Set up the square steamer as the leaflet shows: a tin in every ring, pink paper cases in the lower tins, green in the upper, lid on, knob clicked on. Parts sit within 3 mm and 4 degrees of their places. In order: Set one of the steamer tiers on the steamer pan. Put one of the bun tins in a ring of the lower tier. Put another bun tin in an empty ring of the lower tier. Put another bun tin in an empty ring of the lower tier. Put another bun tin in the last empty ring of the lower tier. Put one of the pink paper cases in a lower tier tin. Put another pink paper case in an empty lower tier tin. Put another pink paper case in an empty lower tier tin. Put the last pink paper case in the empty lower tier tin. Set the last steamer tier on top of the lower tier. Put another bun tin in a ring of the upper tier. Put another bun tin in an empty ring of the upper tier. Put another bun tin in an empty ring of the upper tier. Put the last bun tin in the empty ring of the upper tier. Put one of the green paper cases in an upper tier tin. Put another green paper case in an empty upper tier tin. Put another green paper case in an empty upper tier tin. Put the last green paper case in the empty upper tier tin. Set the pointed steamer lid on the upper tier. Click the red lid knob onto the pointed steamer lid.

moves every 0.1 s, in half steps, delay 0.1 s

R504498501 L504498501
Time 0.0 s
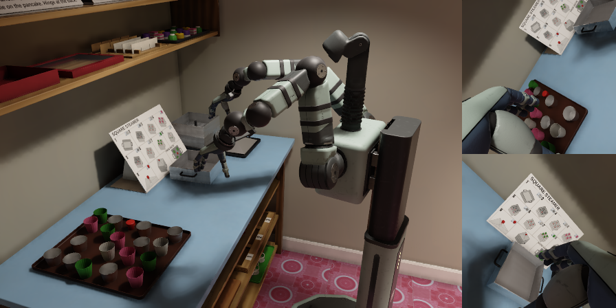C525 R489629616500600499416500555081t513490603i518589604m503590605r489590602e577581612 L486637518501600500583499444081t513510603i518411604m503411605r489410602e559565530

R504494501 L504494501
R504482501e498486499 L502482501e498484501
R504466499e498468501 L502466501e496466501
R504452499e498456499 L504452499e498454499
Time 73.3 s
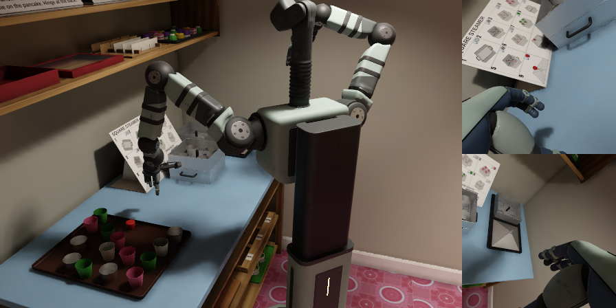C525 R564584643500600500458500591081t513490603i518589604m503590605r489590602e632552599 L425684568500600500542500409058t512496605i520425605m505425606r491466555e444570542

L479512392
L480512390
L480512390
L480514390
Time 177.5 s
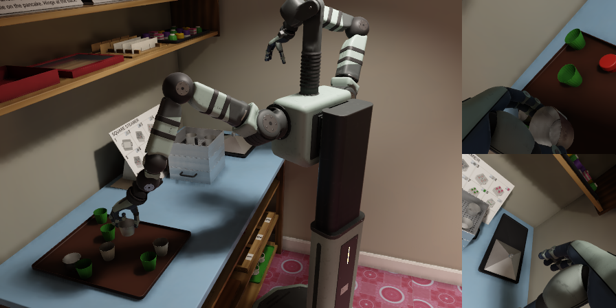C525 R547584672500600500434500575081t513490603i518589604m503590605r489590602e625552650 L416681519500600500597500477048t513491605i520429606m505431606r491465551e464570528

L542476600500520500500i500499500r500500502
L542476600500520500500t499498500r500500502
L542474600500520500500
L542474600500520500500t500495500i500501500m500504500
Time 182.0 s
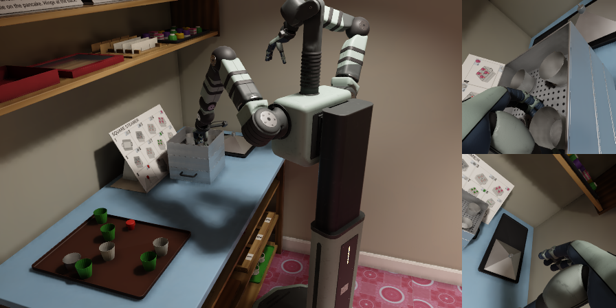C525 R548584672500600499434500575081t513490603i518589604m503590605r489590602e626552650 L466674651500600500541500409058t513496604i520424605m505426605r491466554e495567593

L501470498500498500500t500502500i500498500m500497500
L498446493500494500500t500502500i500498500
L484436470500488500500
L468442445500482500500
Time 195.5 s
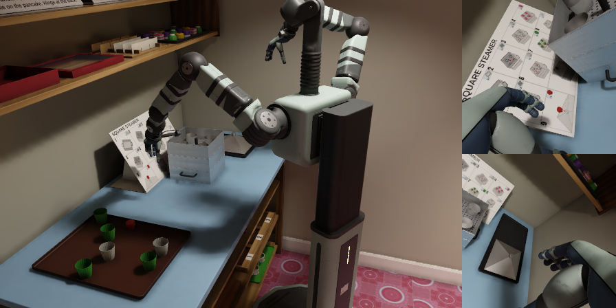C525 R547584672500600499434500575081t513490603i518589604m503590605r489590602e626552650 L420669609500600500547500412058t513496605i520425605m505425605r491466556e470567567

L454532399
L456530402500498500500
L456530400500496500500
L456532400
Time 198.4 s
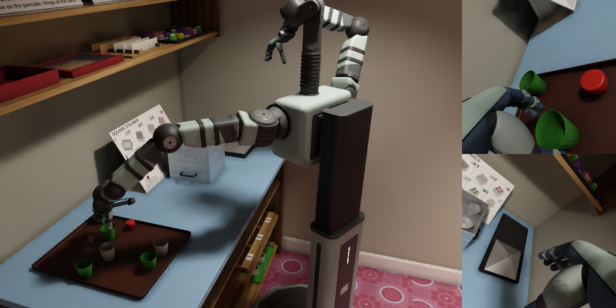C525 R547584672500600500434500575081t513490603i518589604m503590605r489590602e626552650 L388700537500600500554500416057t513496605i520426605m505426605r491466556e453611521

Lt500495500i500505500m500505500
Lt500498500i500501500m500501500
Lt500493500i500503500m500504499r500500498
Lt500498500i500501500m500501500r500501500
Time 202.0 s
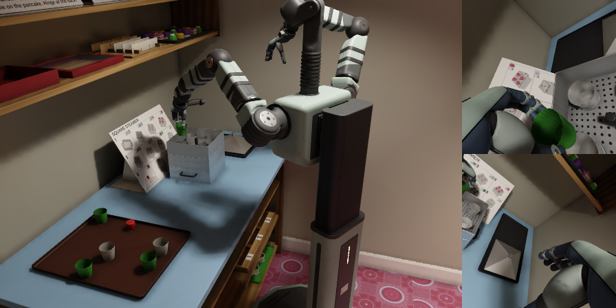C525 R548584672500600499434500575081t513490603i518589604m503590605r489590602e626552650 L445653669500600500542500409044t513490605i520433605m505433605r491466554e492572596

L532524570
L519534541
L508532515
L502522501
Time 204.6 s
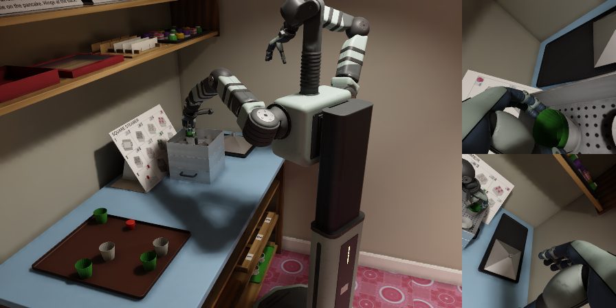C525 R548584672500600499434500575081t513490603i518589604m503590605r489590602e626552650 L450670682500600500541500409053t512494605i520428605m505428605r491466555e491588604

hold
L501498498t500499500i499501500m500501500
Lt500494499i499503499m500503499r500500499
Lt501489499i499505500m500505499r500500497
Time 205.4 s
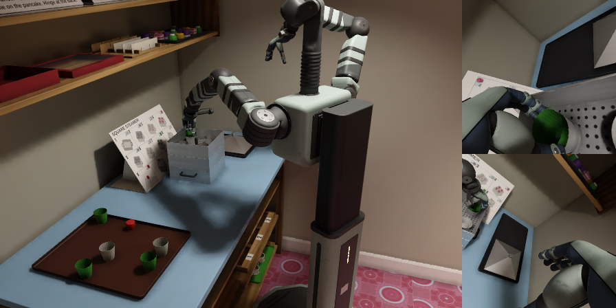C525 R548584672500600499434500575081t513490603i518589604m503590605r489590602e626552650 L450670683500600500541500409043t513488605i520433606m506433605r491466552e491588604

Lt500496500i500502500m500503500
Lt500498500i500501500m500501500r500500501
Lt500499500i500499500m500499500
Lt501500500i500499500
Li500499500m500499500
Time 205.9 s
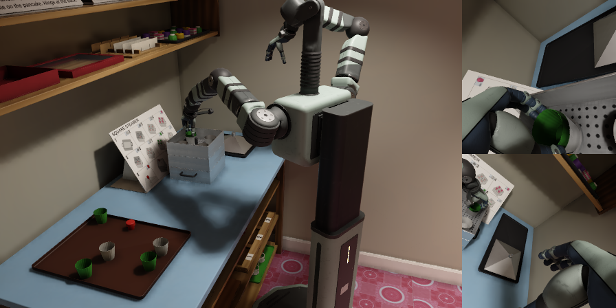C525 R548584672500600499434500575081t513490603i518589604m503590605r489590602e626552650 L450670683500600500541500409045t513490605i520432605m506432605r491466552e491588604

Lt500501500i500499500m500499500
Lt500503500i500497500m500497500
Lt500505500i500496500m500496500
Lt500503500r500500501
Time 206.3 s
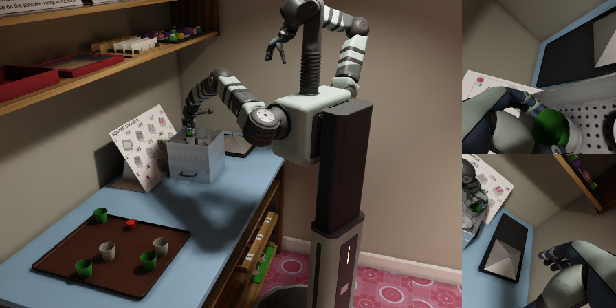C525 R548584672500600499434500575081t513490603i518589604m503590605r489590602e626552650 L450670683500600500541500409048t513491605i520431605m506430605r491466553e491588604

Lr500500502
hold
Lr500500502
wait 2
L499472496500498500500t500502500i500498500m500498500
L497446489500494500500
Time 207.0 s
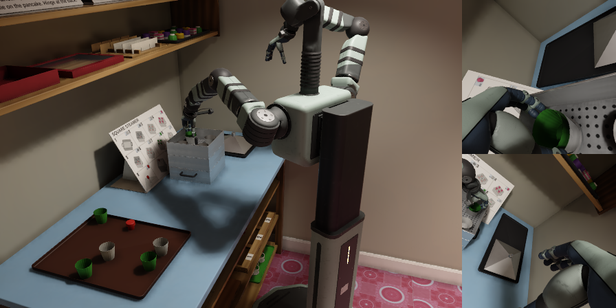C525 R548584672500600499434500575081t513490603i518589604m503590605r489590602e626552650 L450670683500600500541500409054t513494605i520427605m506427605r491466555e491588604

L486448461500482500500
L477468427500470500500
L468484408500464500500
L464494400500464500500
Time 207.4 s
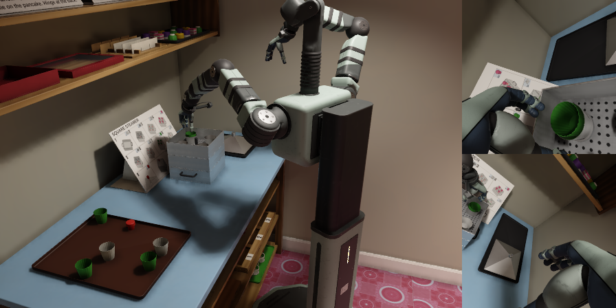C525 R548584672500600499434500575081t513490603i518589604m503590605r489590602e626552650 L447661673500600500555500416058t513496605i520426605m506426605r491466555e494574599

L461498397500462500500
L461500397500462500500
L463500398500462500500
L465500398500462500500
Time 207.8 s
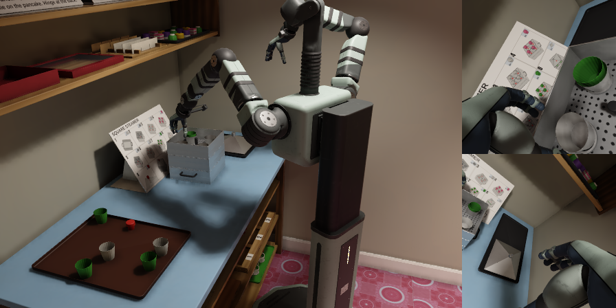C525 R548584672500600499434500575081t513490603i518589604m503590605r489590602e626552650 L439661652500600500575500434058t513496605i520426605m506426605r491466555e494566593

L465502398500462500500
L465504398500462500500
L464510400498464499500
L464514400498462499500
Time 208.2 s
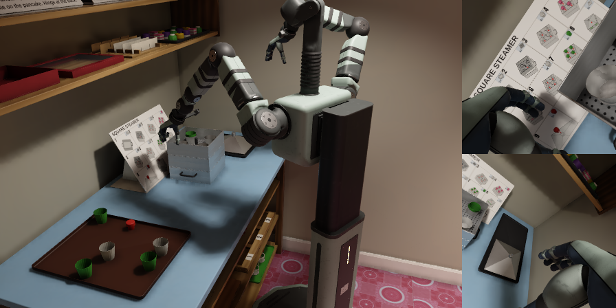C525 R548584672500600499434500575081t513490603i518589604m503590605r489590602e626552650 L433661634500600501589500454058t513496605i520426605m506426605r491466555e493563589

L464518400500462500500
L464520400500462500500
L464520400500462500500
L465520398500462500500
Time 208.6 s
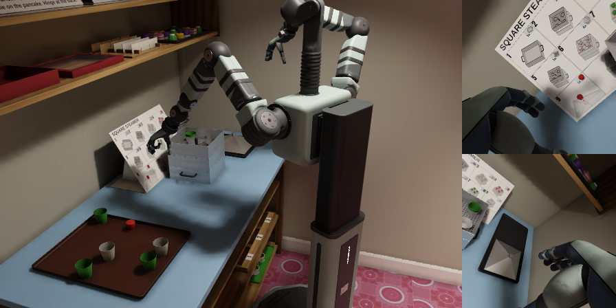C525 R548584672500600499434500575081t513490603i518589604m503590605r489590602e626552650 L425665611500600500599500483058t513496605i520426605m506426605r491466555e487562583

L465520398500462500500
L466522401500462500500
L466520403500462500500
L464520400500462500500
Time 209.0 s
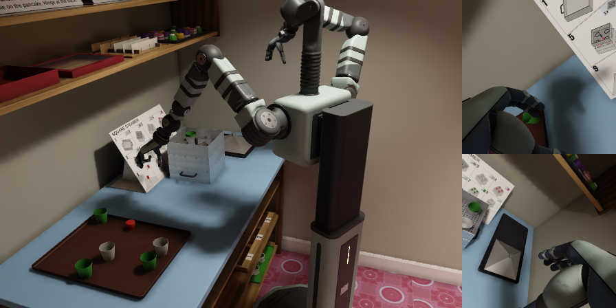C525 R548584672500600499434500575081t513490603i518589604m503590605r489590602e626552650 L417670590500600500599500511058t513496605i520426605m506426605r491466555e480564578

L464520400499464502500
L466520401500462500500
L466520403500462500500
L466520401500462500500
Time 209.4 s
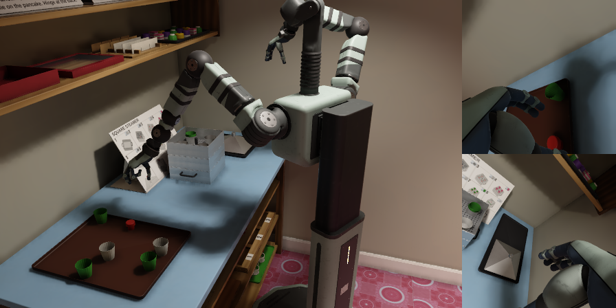C525 R547584672500600499434500575081t513490603i518589604m503590605r489590602e626552650 L410674569500600501593499538058t513496605i520426605m506426605r491466555e472568572

L466520401500462500500
L466520401500462500500
L466520403499462502500
L466520403499464502500
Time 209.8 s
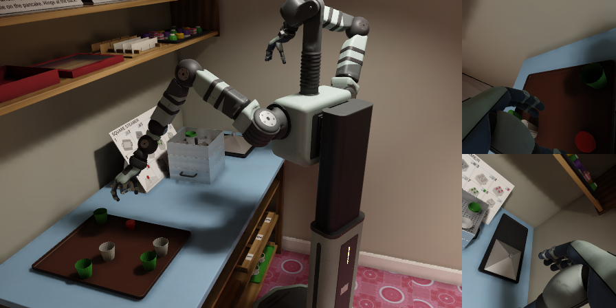C525 R547584672500600499434500575081t513490603i518589604m503590605r489590602e626552650 L404678551500600501581499559058t513496605i520426605m506426605r491466555e465573566

L466518403500464500500
L466518401500462500500
L468520403500462500500
L468520401500462500500
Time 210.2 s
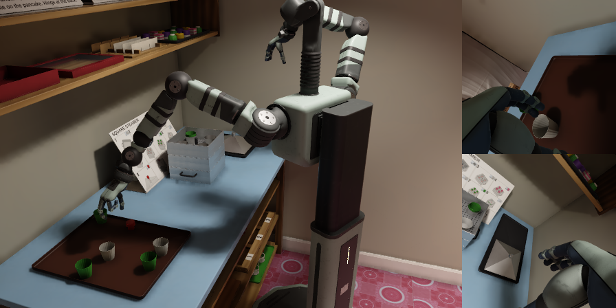C525 R547584672500600500434500575081t513490603i518589604m503590605r489590602e626552650 L395683528500600500559500581058t513496605i520426605m506426605r491466555e456584555

L468518401499462502500
L466518401499462502500
L466520403500462500500
L468520410500464500500
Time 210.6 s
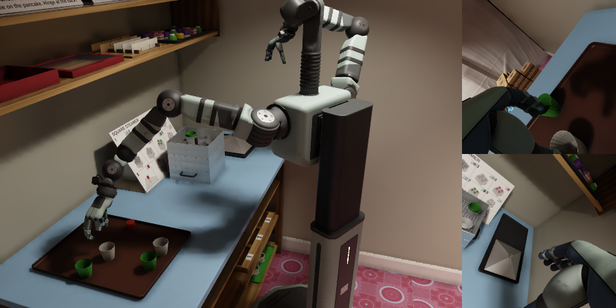C525 R547584672500600500434500575081t513490603i518589604m503590605r489590602e626552650 L389687510500600500538500593058t513496605i520426605m506426605r491466555e452594548

L474518424499468502500
L480516440499476502500
L489516466499488502500
L496516484
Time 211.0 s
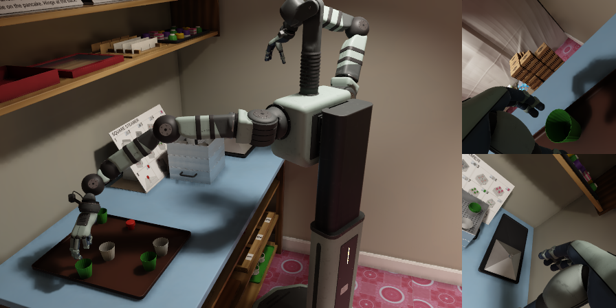C525 R547584672500600500434500575081t513490603i518589604m503590605r489590602e626552650 L383692493500600500515500599058t513496605i520426605m506426605r491466555e450612539

L501510496
L502502499500500500500
hold
hold
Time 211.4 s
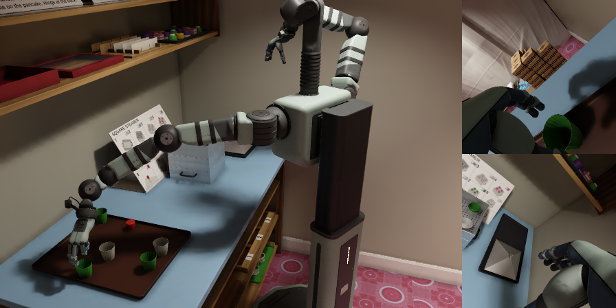C525 R547584672500600500434500575081t513490603i518589604m503590605r489590602e626552650 L382695491500600500513500599058t513496605i520426605m506426605r491466555e450617537

hold
hold
L504496501
L505496504
hold
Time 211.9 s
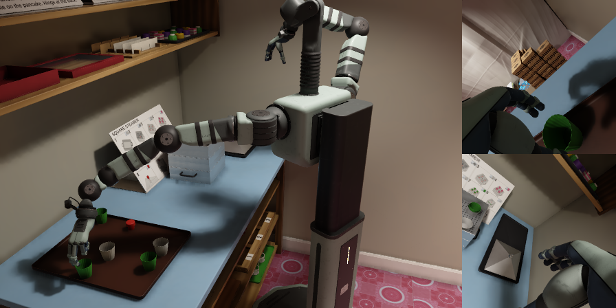C525 R547584672500600500434500575081t513490603i518589604m503590605r489590602e626552650 L382695491500600500513500599058t513496605i520426605m506425605r491466555e450617537

hold
L504498499
hold
L504500499
L505508497
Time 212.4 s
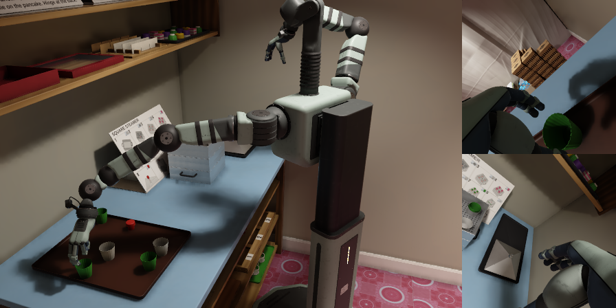C525 R547584672500600500434500575081t513490603i518589604m503590605r489590602e626552650 L382695491500600500513500599058t513496605i520426605m506426605r491466555e450617537

L503518497
L503528497
L503528497t500497500i500502500m500503500
L505520497t500495500i500505500m500505500
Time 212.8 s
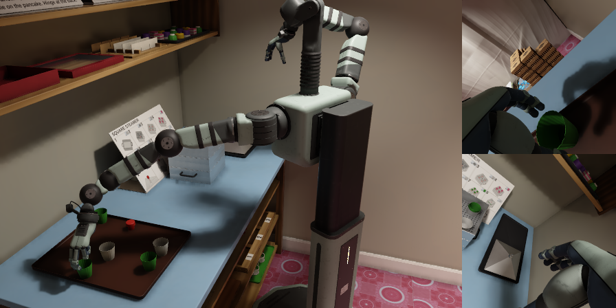C525 R547584672500600500434500575081t513490603i518589604m503590605r489590602e626552650 L383699491501600500513500599058t513496605i520426605m506426605r491466555e451621537

L504512499m500505500
Lt499496500i500505500m500505500
Lt500497500i499501500m500502500
Lt499500500i500501500
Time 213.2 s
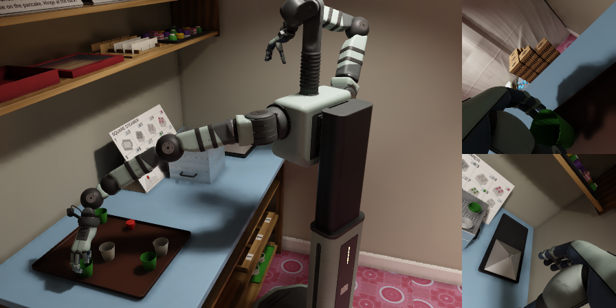C525 R547584672500600500434500575081t513490603i518589604m503590605r489590602e626552650 L383702491500600500513500599046t513490605i520431605m506432605r491466555e451625536

Lm500501500
Lt500495500i500503500m500503500r500500499
L502488499t501489499i499506499m500506499r500500497
L502466499500504500500t501486498i499507499m500507498
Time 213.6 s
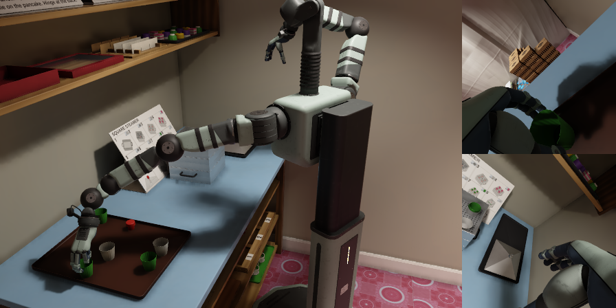C525 R547584672500600500434500575081t513490603i518589604m503590605r489590602e626552650 L383702490500600500513500599044t513489605i520433605m506432605r491466555e451625536

L505442504500512500500t500491499i500504500m500505499
L510422515500518500500t500493499r500500498
L520416531499524502500t500496500i500502500m500503500r500500498
L535436558500532500500t500497500r500500498e514380537
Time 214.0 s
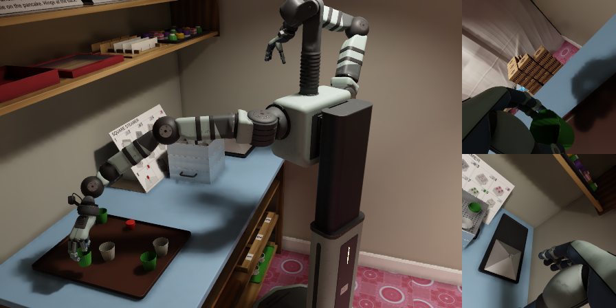C525 R547584672500600500434500575081t513490603i518589604m503590605r489590602e626552650 L384688494500600500525500597042t513488604i520434605m506433605r491466551e450603539

L547456582500536500500t499498500i500501500m500503500r500499499
L552468594498538499500m500502500r500499500
L553474597498538499500t500498500r500500501
L555476597500538500500r500500502
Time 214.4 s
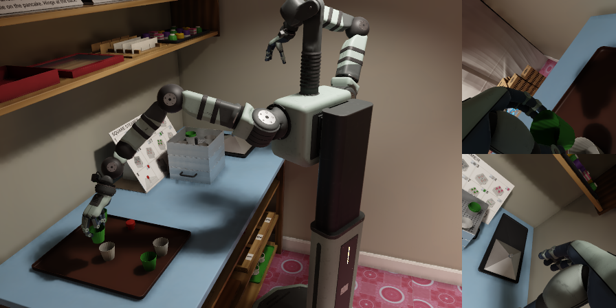C525 R547584672500600500434500575081t513490603i518589604m503590605r489590602e626552650 L393680512500600499551501586043t512489605i520434605m506433606r491465551e456583549

L555476597501538498500
L553476597501538498500t500498500i499500500r500500502
L553476599501538498500
L553476599500538500500
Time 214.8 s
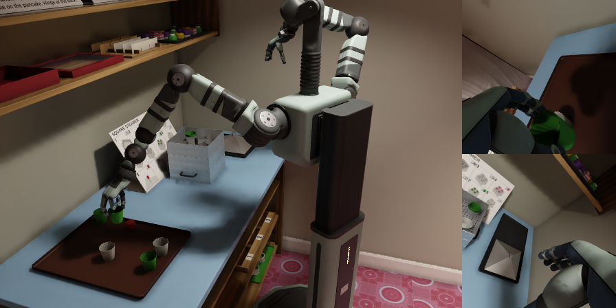C525 R547584672500600500434500575081t513490603i518589604m503590605r489590602e626552650 L404676533500600500573500569044t512490605i520434606m506433606r491465553e464571558

L553474597500538500500
L553474599500538500500i501500500r500501501
L553476599501538498500
L551476596501538498500t500498500
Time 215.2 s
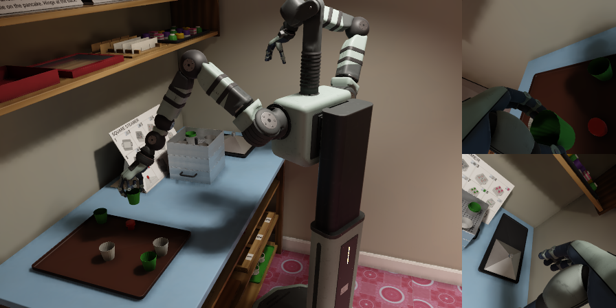C525 R547584672500600500434500575081t513490603i518589604m503590605r489590602e626552650 L414671554500600499589500546044t512490605i520434606m506433606r491466554e474563566

L551476596500538500500i500501500
L551476596500538500500
L551476596500538500500
L551474598502538499500
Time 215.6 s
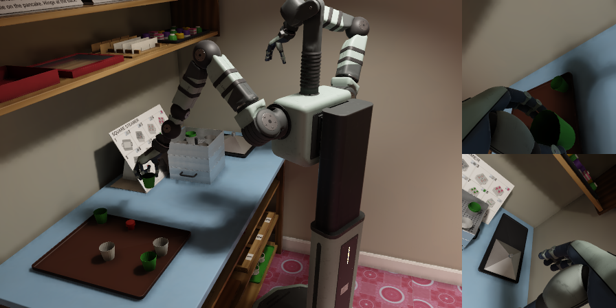C525 R547584672500600500434500575081t513490603i518589604m503590605r489590602e626552650 L425666575500600499598501520044t512490605i520434606m506433606r491466554e484557573

L553476599502538499500
L553476597500540500500
L551476596500540500500
L549476595500538500500
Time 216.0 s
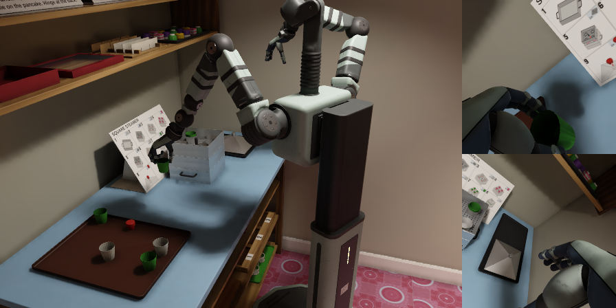C525 R548584672500600500434500575081t513490603i518589604m503590605r489590602e626552650 L434661593500600500600500495044t512490605i520434606m506433606r491466554e492554576

L549476595500538500500
L551476596501538498500
L551476596501538498500
L551478596500538500500
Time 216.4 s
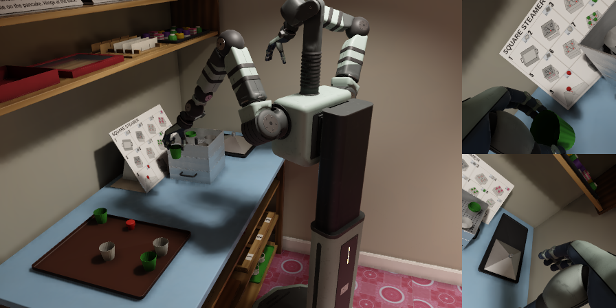C525 R548584672500600499434500575081t513490603i518589604m503590605r489590602e626552650 L445656616500600500593500464044t512490605i520434606m506433606r491466554e502552580

L551482596502538501500
L551486598502538501500
L551492598500540500500e494512515
L551496598500540500500e487518517
